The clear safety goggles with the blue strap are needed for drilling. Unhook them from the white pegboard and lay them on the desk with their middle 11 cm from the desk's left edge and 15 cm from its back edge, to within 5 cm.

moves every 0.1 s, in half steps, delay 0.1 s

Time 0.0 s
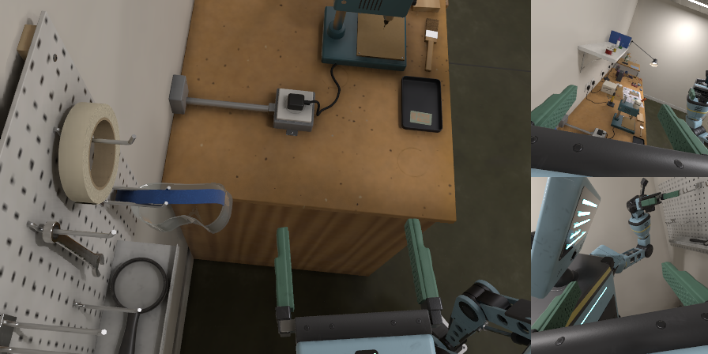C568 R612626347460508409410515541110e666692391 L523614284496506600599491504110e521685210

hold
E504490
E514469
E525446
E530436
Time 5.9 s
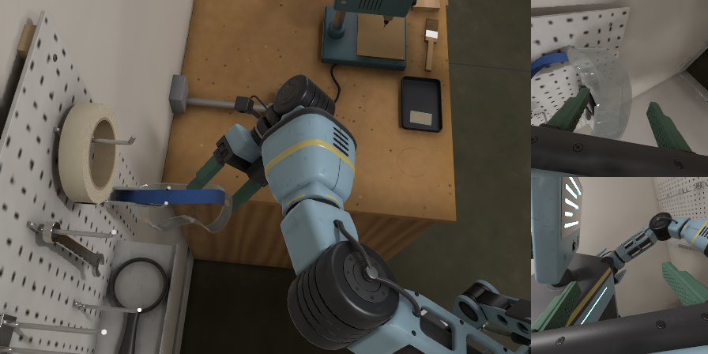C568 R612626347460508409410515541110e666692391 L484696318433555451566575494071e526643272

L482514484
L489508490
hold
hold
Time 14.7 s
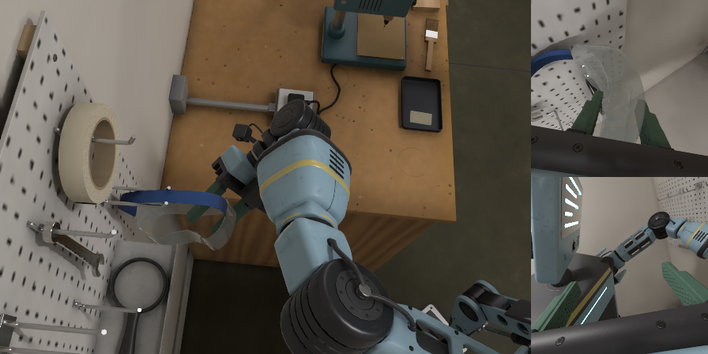C568 R612626347460508409410515541110e666692391 L482695308430545445565572476044e524642267

L531480509
L531480509502500491500
hold
hold
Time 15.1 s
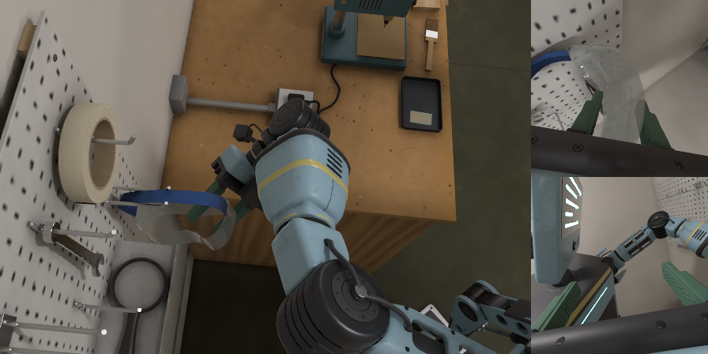C568 R611626347460508409410516541110e666692391 L482695308431547445568569474044e524641266

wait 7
L531480509
hold
hold
hold
L531480509500498494500
hold
hold
hold
hold
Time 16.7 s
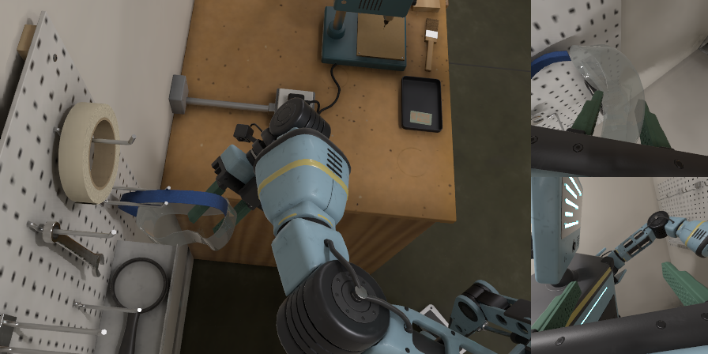C568 R611626347460508409410516541110e666692391 L483695308432548445568568474044e524641266

hold
L531480509500498494500
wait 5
L529480509500498494500
hold
hold
L531480509500500494500
L531478507
hold
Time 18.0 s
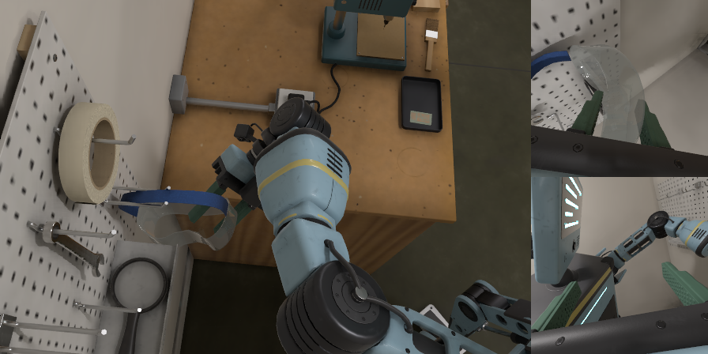C568 R611626347460508409410516541110e666692391 L483695308432548445569568474044e524641266

hold
hold
hold
L531478507
hold
hold
hold
L531478507500500494500
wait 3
L531478507499498494500
hold
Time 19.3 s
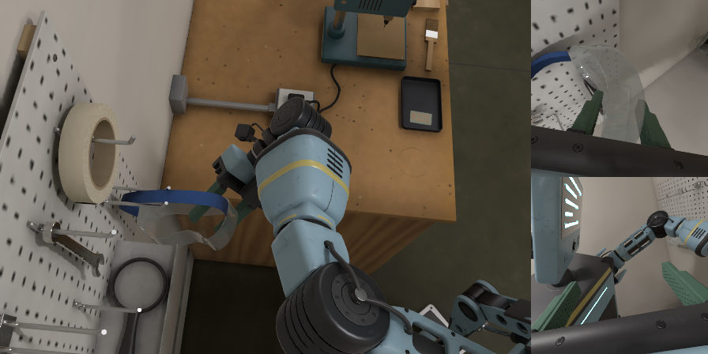C568 R611626347460508409410516541110e666692391 L483695308432549445570567474044e524641265

hold
hold
hold
hold
L531478507
L531478507500498494500
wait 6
L531478507
hold
hold
L531478507500498494500
hold
hold
hold
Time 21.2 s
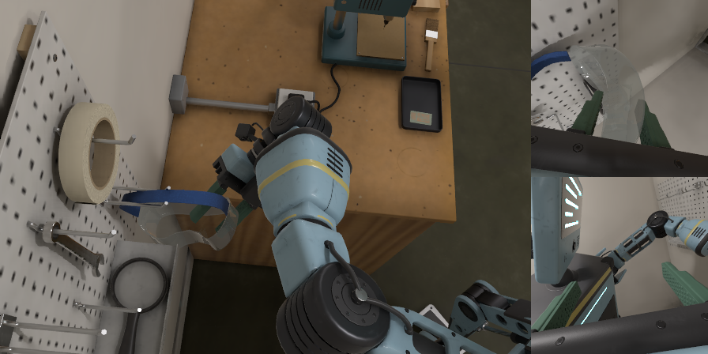C568 R611626347460508409410516541110e666692391 L484695308433549445570566473044e524641265

hold
hold
hold
hold
L531478507
hold
L531478507500498494500
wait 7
L531478507
L531476507500498494500
hold
hold
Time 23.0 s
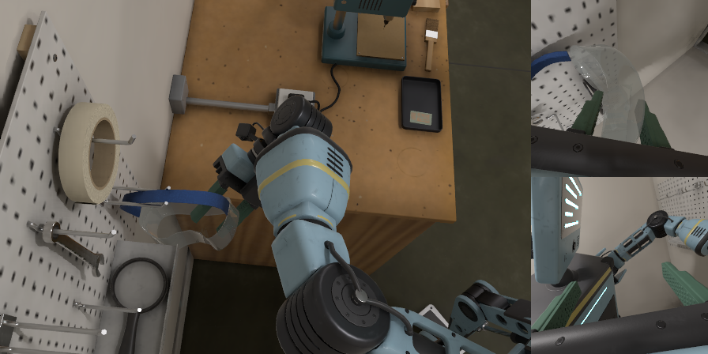C568 R611626347460508409410516541110e666692391 L484694308434550445571565473044e524640265

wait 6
L529476507500498494500
hold
hold
hold
L529476507
hold
hold
hold
L529476507
hold
L529476507500498494500
hold
hold
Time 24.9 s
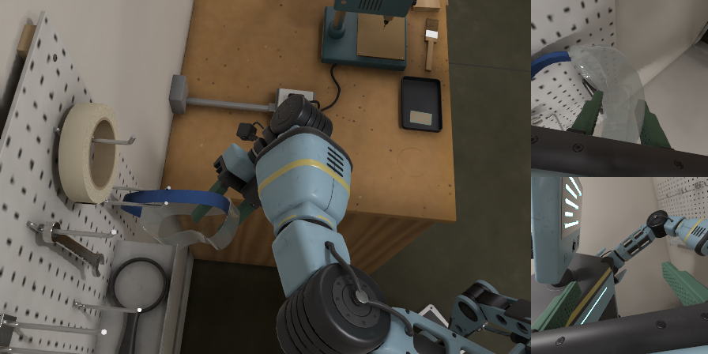C568 R611626347460508409410516541110e666692391 L484694308434551445572564473044e524640265

hold
L529476507
L529476507500498494500
hold
hold
hold
L529476507
L529476507500498494500
hold
hold
hold
L529476507
L529476507500498494500
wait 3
L529476507
L529476507500498494500
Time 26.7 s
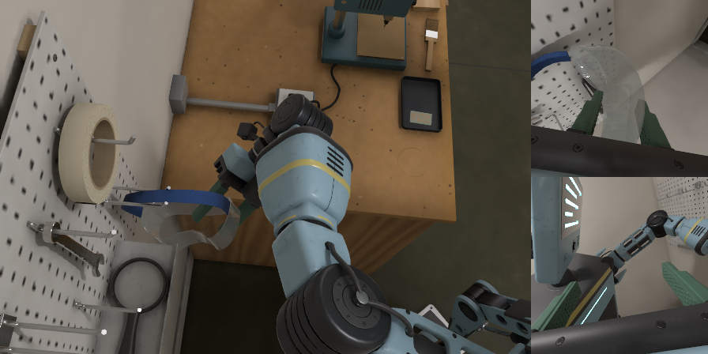C568 R611626347460508409410516541110e666692391 L485694308435552445573563473044e524640265

hold
hold
L529476507
hold
L529476507500498494500
hold
hold
L529476507
hold
L529476507500498494500
hold
hold
L529476507
hold
L529476507500498494500
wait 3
L529476507
L529476507500498494500
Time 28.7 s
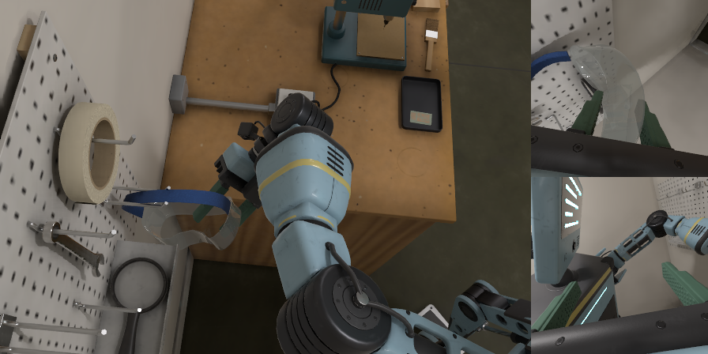C568 R611626347460508409410516541110e666692391 L485694308435552444574562473044e524640265

hold
hold
hold
L529476507
L529476507500498494500
hold
hold
hold
L529476507
L529476507500498494500
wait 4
L529474507500498494500
hold
hold
hold
L529474507500498494500
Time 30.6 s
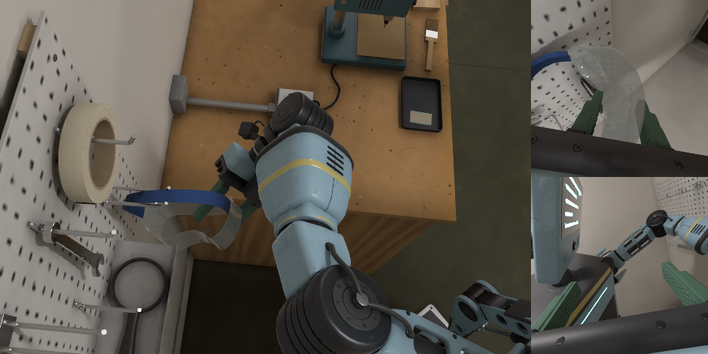C568 R611626347460508409410516541110e666692391 L485694308436553444574561473044e524640265

hold
hold
hold
hold
L529474507500498494500
hold
hold
hold
hold
L529474507500498494500
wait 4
L529476507500500492500
L529476507502500491500
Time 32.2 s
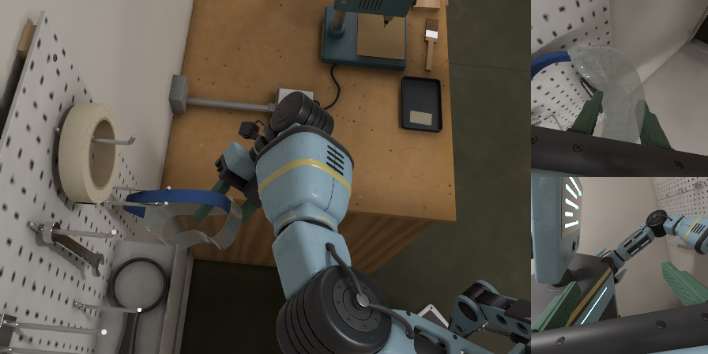C568 R611626347460508409410516541110e666692391 L486693308437554444575560473044e524640264

L529476509502500491500
hold
hold
hold
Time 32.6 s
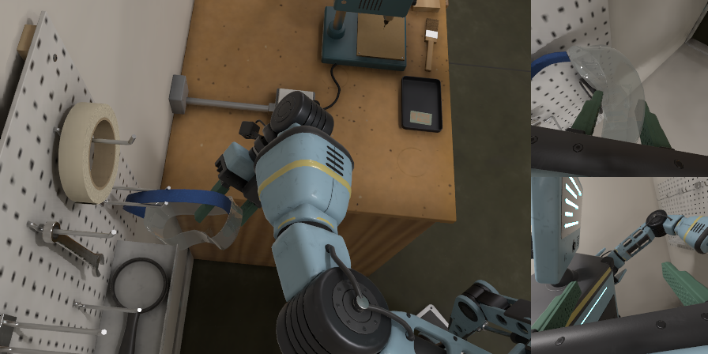C568 R611626347460508409410516541110e666692391 L486693307437555445576559473045e524640264

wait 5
L529476507
L529476507500500494500
hold
hold
hold
L529476509500500492500
hold
hold
hold
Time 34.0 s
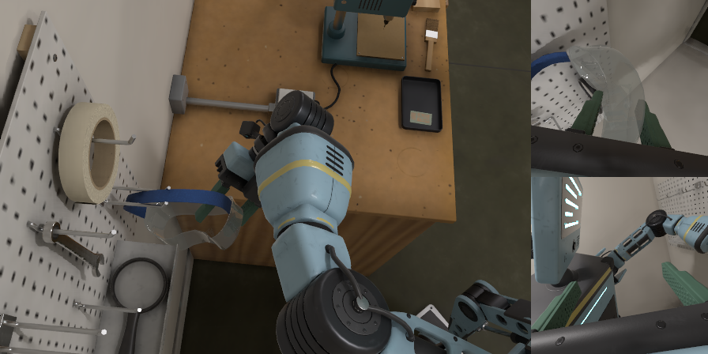C568 R611626347460508409410516541110e666692391 L486693307438556445577558473045e524640264

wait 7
L529476509
hold
L529476507500500494500
hold
hold
hold
hold
hold
hold
L529476507500500494500
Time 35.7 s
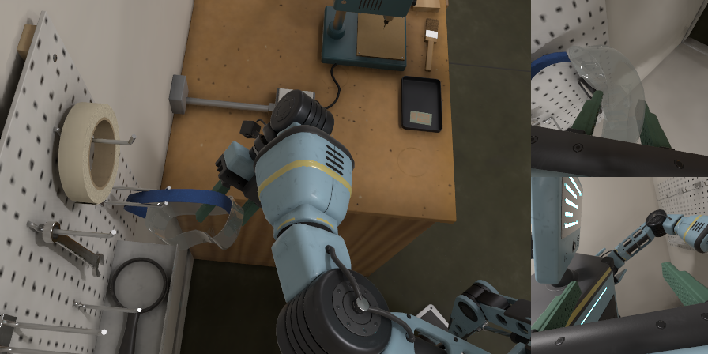C568 R611626347460508409410516541110e666692391 L487693307439557445577558473045e524639264

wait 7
L527476508500498494500
hold
L527476508
hold
L527476508
hold
L527476508
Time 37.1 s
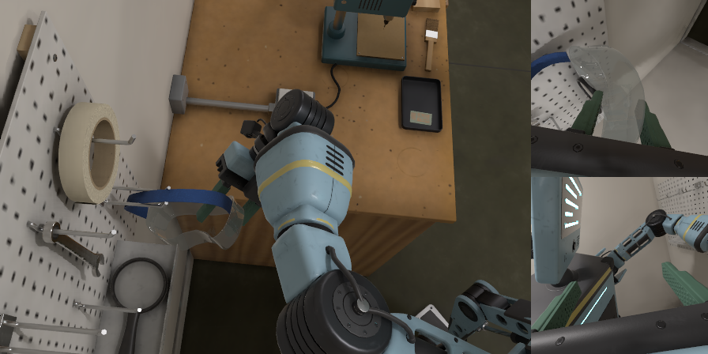C568 R611626347460508409410516541110e666692391 L487693307439557445578557473045e524639263

hold
hold
L527476508500498494500
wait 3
L525476508
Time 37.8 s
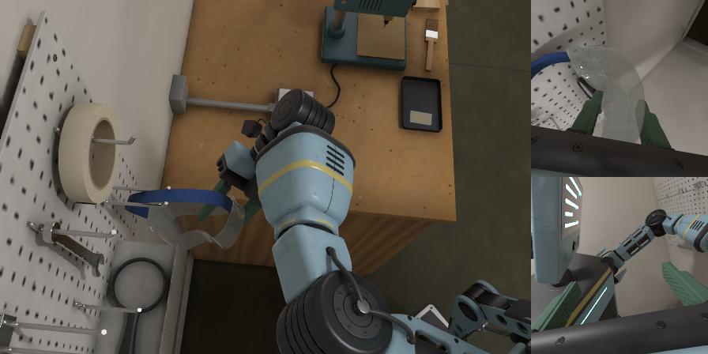C568 R611626347460508409410516541110e666692391 L487693307440558445578556473045e524639263

hold
hold
L523478509
hold
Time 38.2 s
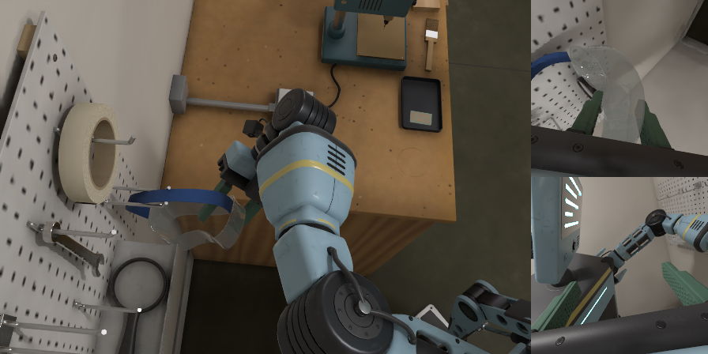C568 R611626347460508409410516541110e666692391 L488692307440558445578555472045e524639263

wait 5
L521480509501496496500
hold
hold
hold
L525476508502498491500
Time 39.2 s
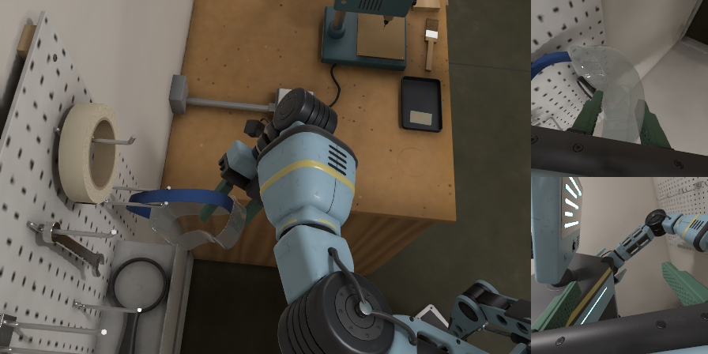C568 R611626347460508409410516541110e666692391 L488692307440558446579555472044e524639263

L527474508505500486500
L527474508502500485500
L527474508
hold
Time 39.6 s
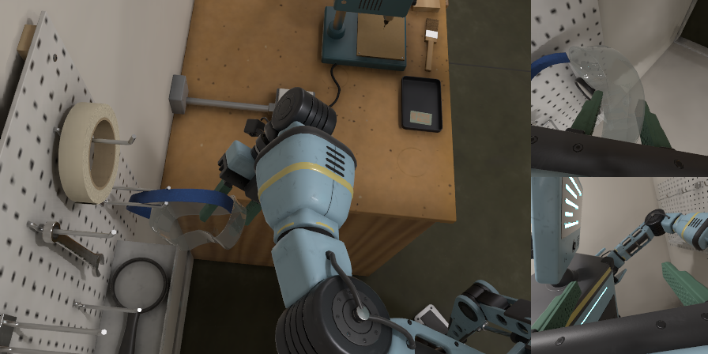C568 R611626347460508409410516541110e666692391 L488692307442561447581552472045e524639262

hold
hold
L527476508500498494500
hold
L527474508
L527474508500498494500
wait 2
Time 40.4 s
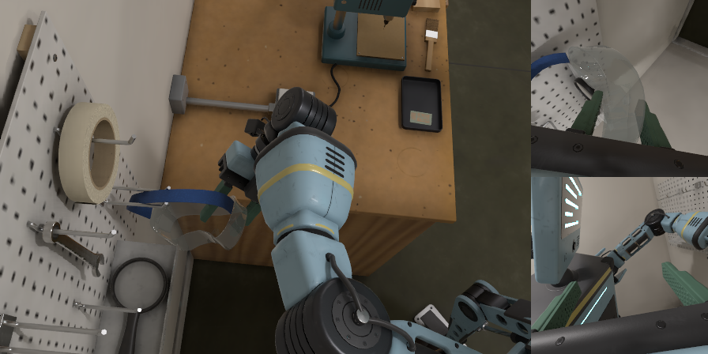C568 R611626347460508409410516541110e666692391 L489692307442562447581551471045e523638261

L527474508500498494500
hold
L527474508500498492500
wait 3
L527474508
hold
hold
L527474508
hold
L527474508500498492500
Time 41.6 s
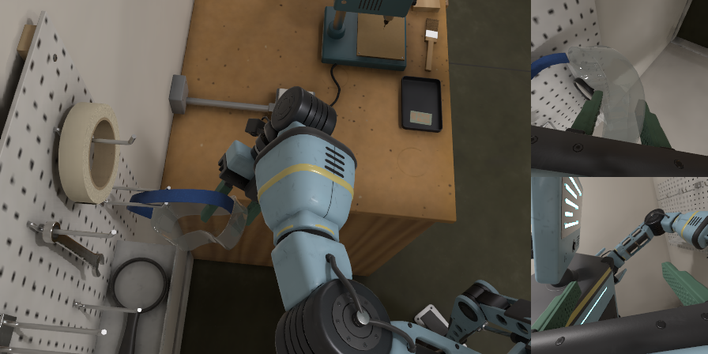C568 R611626347460508409410516541110e666692391 L489691307443563447582550471045e523638261

hold
hold
L526474506
hold
L526474506
hold
hold
L526474506500500494500
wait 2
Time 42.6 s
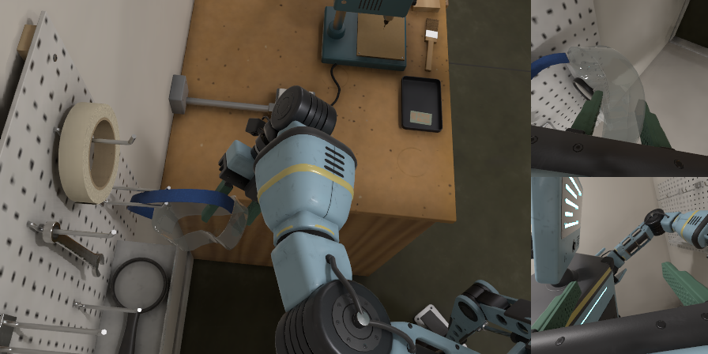C568 R611626347460508409410516541110e666692391 L489691307444564447582549471045e523638261

L524474504501504496500
L521474503501508496500
hold
hold
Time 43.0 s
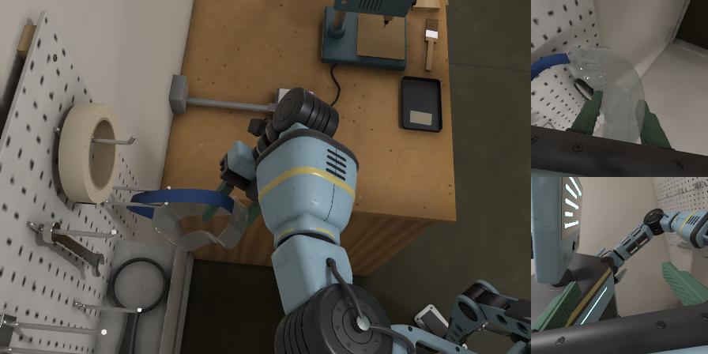C568 R611626347460508409410516541110e666692391 L489691307443564449582549470045e523638260

L521476503499504494500
L519476503
hold
L516480504
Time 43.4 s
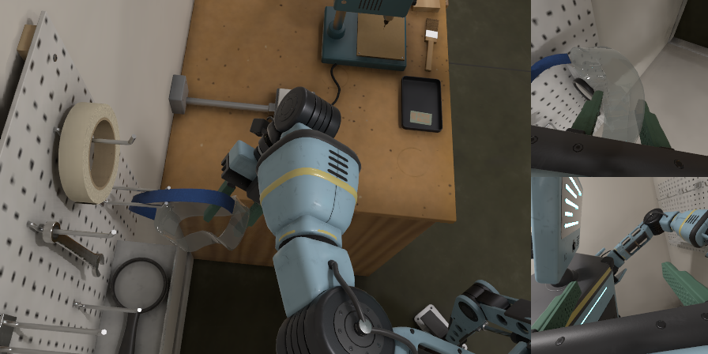C568 R611626347460508409410516541110e666692391 L490690307443565449582548469044e523637259

hold
L514482505500502498500
hold
L514482505
hold
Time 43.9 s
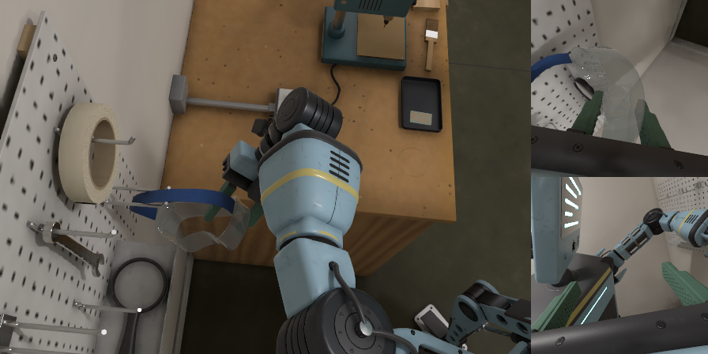C568 R612626347460508409410516541110e666692391 L490690306443565450582547468044e523637259

L514482505
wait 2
L517478504500502494500
L519476503499504490500
L521474503
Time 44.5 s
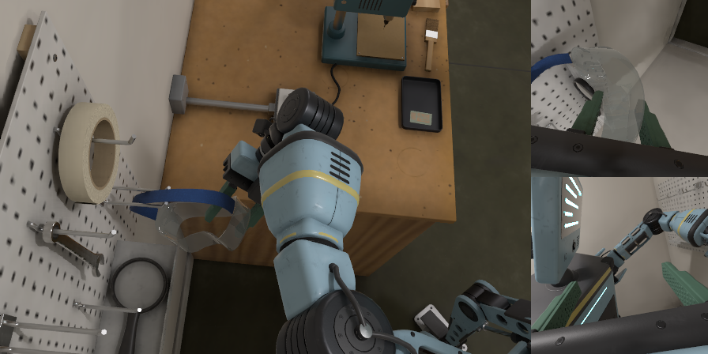C568 R611626347460508409410516541110e666692391 L491690306443566451582547467044e523637258

L519474503498502492500
L519474503498502492500
hold
hold
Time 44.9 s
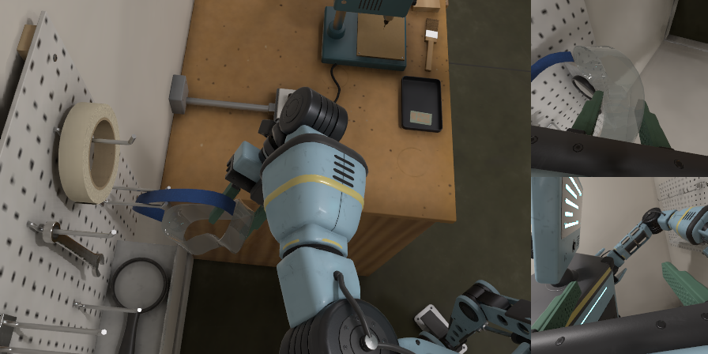C568 R613626346460508409410515541110e666691391 L493687305445568451583542464044e523636256

hold
L506494515
L508492515502496500500
hold
hold
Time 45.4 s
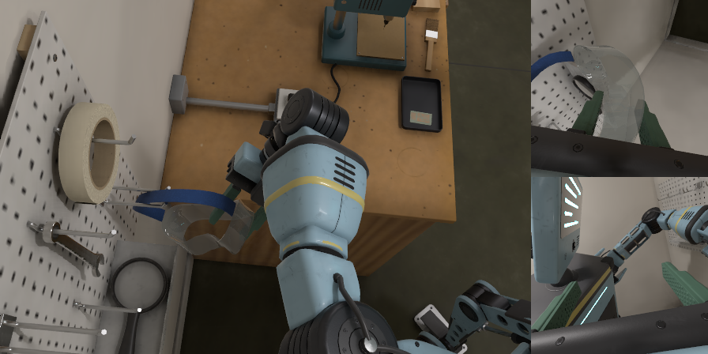C568 R612626346460508409410515541110e666692391 L492687305444567451583542463044e523636256

hold
L507488496498508492500
L506484476494522485500
L506482466491528482500
L504482466488526485500
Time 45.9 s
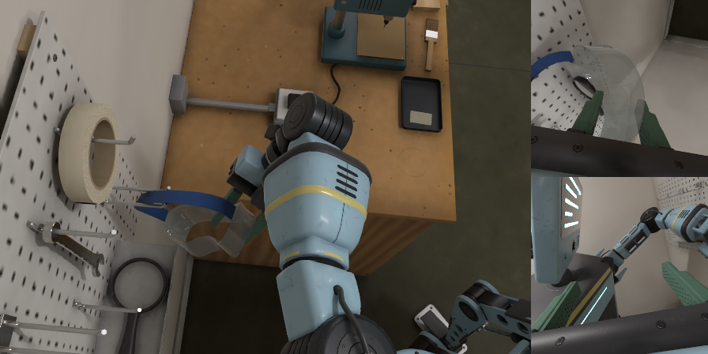C568 R612626347460508409410515541110e666692391 L493686302444570455582537456044e522635250

L499484465488526485500e501486456
L497484466488526485500e500490452
L495482464488526485500
L496482466488524485500
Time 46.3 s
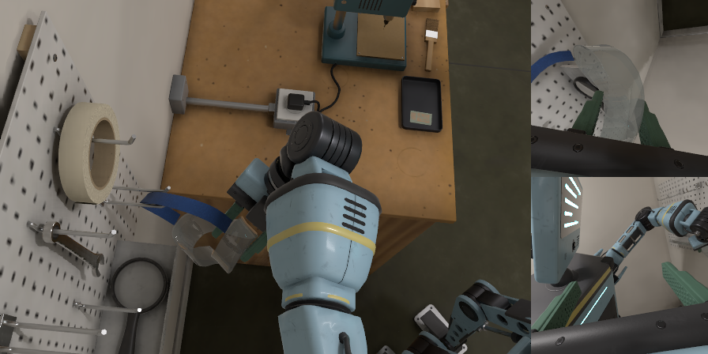C568 R612626347460508409410515541110e666692391 L494681296445575463575524438044e522633239

L493480465485524489500
L493476465482524492500
L499472465481524497500
L510472467481522499500
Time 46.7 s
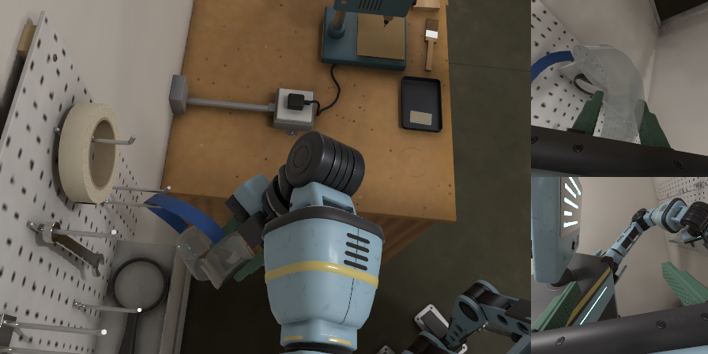C568 R612626347460508409410515541110e666692390 L493677289445576466562510422044e522633230

L521478476487514499500
L530486486494506500500
L535490493
L541496492e506488500
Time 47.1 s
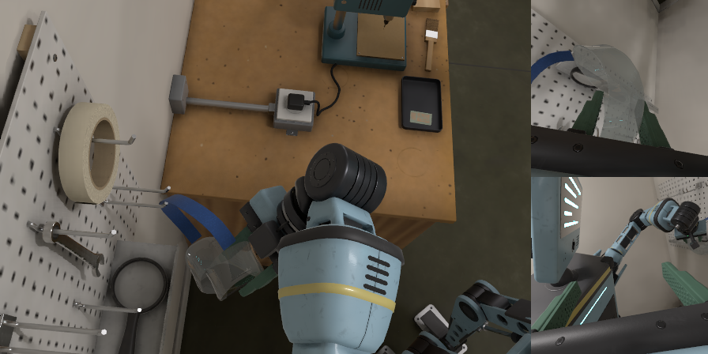C568 R612626347460508409410515541110e666691390 L496672284440573466552503415044e523632225

L548496494e511478501
L552498495e511478501
L534498497e509482504
L512500499e502494501
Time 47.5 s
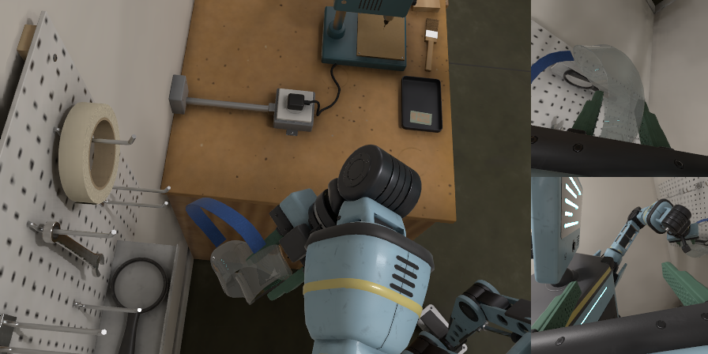C568 R612626347460508409410515541110e666691391 L507672282441573465553502415044e525629226

hold
hold
L504518524514494497500
L510536547525486492500
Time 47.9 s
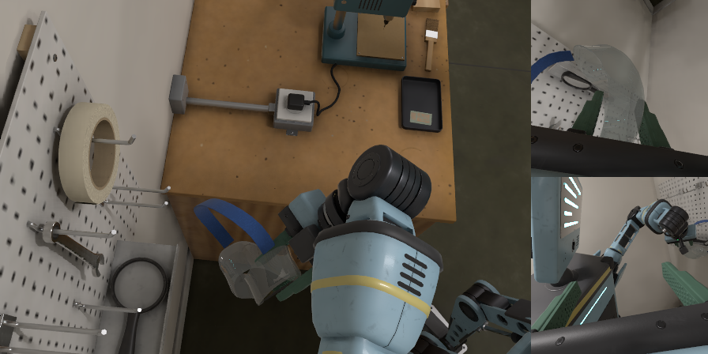C568 R612626347460508409410515541110e666692390 L508672282441573465553502415044e525628226

L511546559531482490500
L509546562532482490500
L507548562532482490500
L506550565532482490500
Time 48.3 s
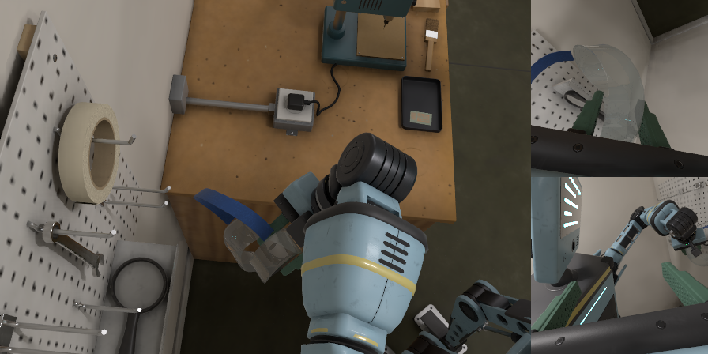C568 R612626347460508409410515541110e666691391 L510681294450583475563515424044e523631232

L505550569532482490500e493516529
L502552574532484490500e493518529
L502552574532484490500e494518533
L500552574532482490500e491526531
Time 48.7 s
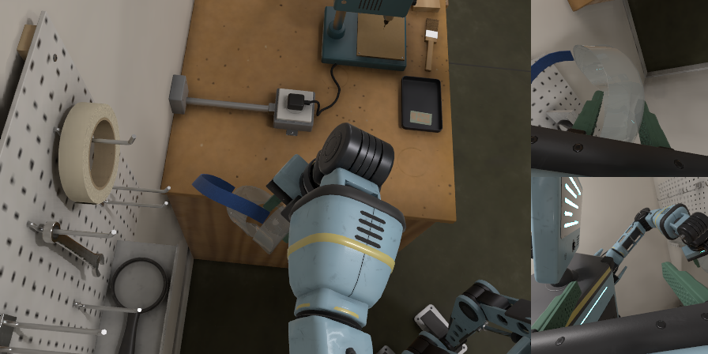C568 R612626347460508409410515541110e666692391 L511692309460591489574526438044e521635238

L498554575532482490500e492528533
L498558575531482490500
L497554577533482492500
L497558577533482492500
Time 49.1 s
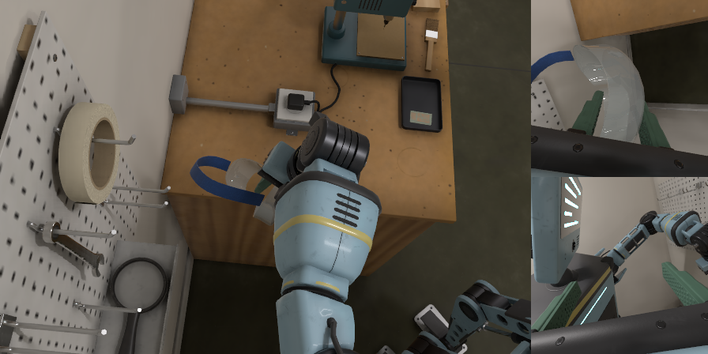C568 R612626347460508409410515541110e666691391 L511704325467594506584532455044e519640246

L494556576533484492500
L494556574532484490500
L494556574532482490500
L494556574533482492500
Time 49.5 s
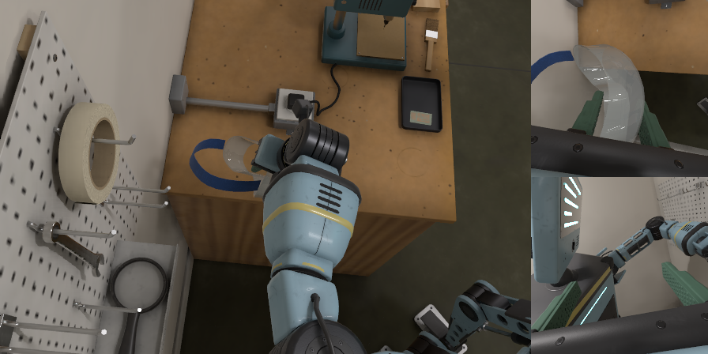C568 R612626347460508409410515541110e666691391 L510716341472593524591533475044e518649253

L493556570533482492500
L492556568533482492500e502544531
L489554565533484492500e503544528
L490556560533484492500e504550526
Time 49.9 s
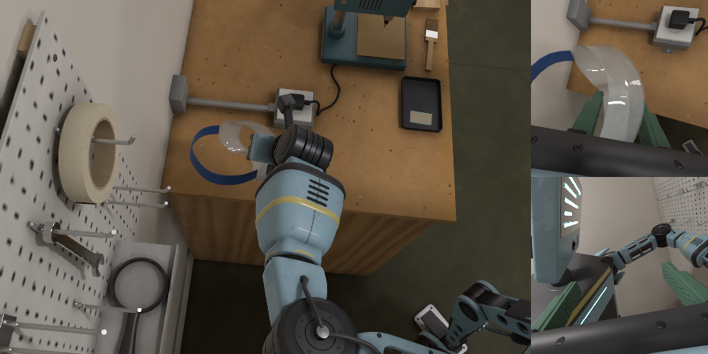C568 R612626347460508409410515541110e666692391 L508729357475587542595530496044e518658260

L490552558533482492500
L491554554532482490500
L489552548532482490500
L489550546533482492500
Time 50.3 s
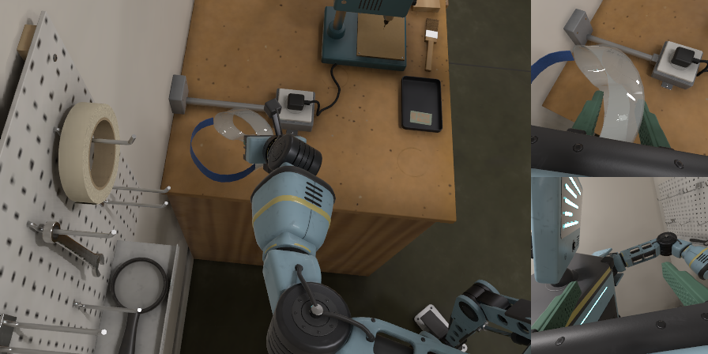C568 R612626347460508409410515541110e666692391 L507741369475578558597521514044e520670265

L489550540533482492500
L490550535531482492500
L488552528529484493500
L491556523525486494500
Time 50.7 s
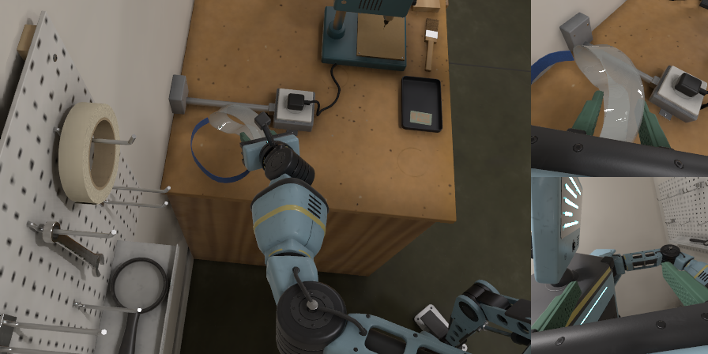C568 R612626347460508409410515541110e666691391 L504751378471565571595508531044e523686268

L493556512
L495552505506498500500
L494542501
L500536500
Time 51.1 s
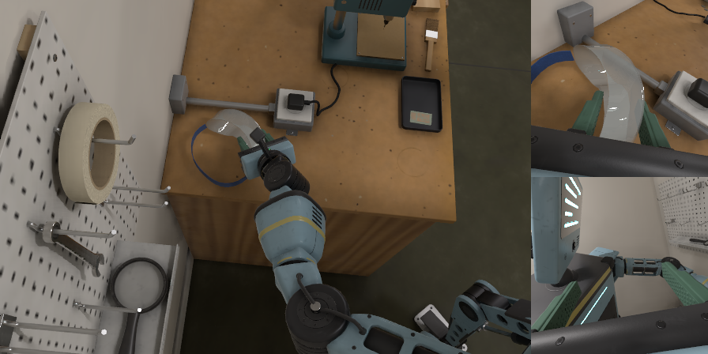C568 R612626347460508409410515541110e666691391 L503763382469557576593501537044e529700270

L500526500
L501528498
L501528496
hold
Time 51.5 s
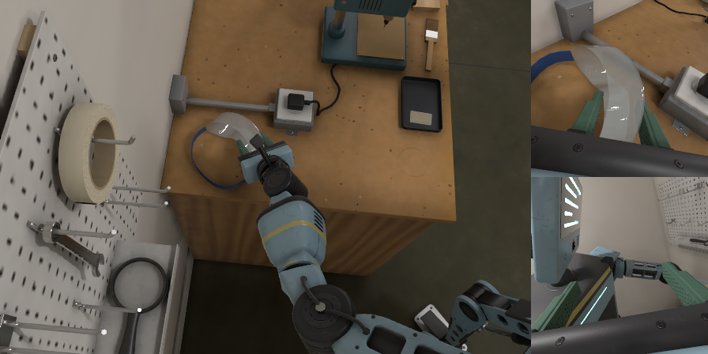C568 R613626347460508409410515541110e666691391 L503767382468554578593501537044e532705271

hold
hold
L501516498493500498514
L500504498493500498532
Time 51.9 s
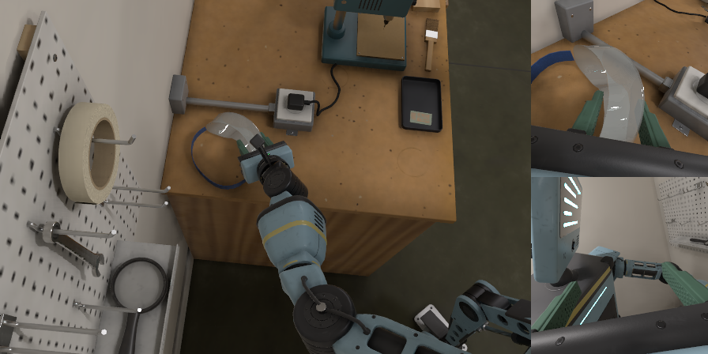C568 R613626347460508409410515541110e666692390 L503767382468554578593501537044e532705270

L500500500
L499486502
hold
L500500500500500500504
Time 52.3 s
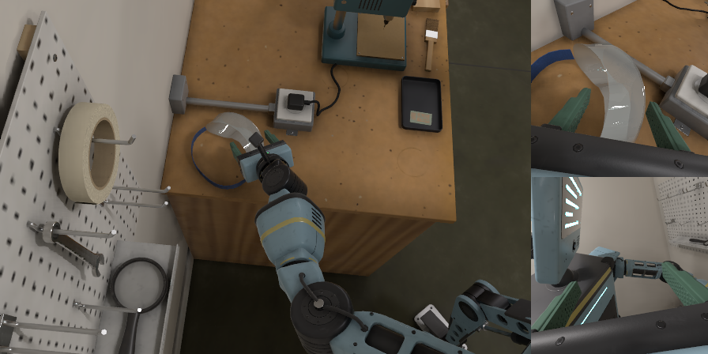C568 R612626347460508409410515541110e666691391 L503767382469557576593501537076e531704271

L498498500
L500492498
L502474493
L507458486
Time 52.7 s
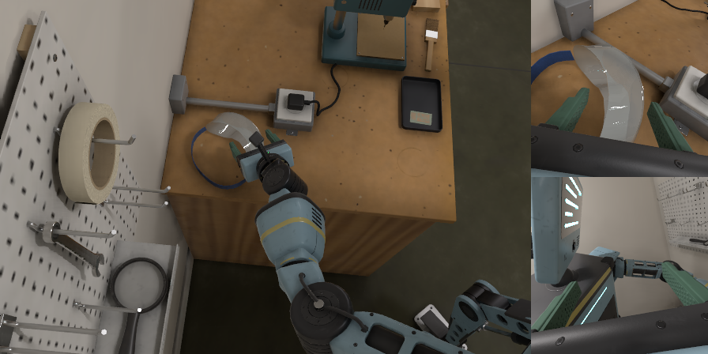C568 R612626347460508409410515541110e666691391 L502766382469557576593501537080e530703270

L509444479e469466467
L512438472e465460461
L515436463
L520438456
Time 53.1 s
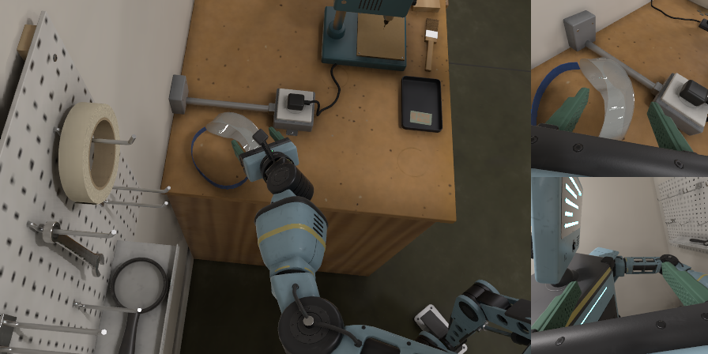C568 R612626347460508409410515541110e666692391 L504755378468556576593502537080e524697263

L519438452
L520446450
L522450447e482470447
L523456451e485472450
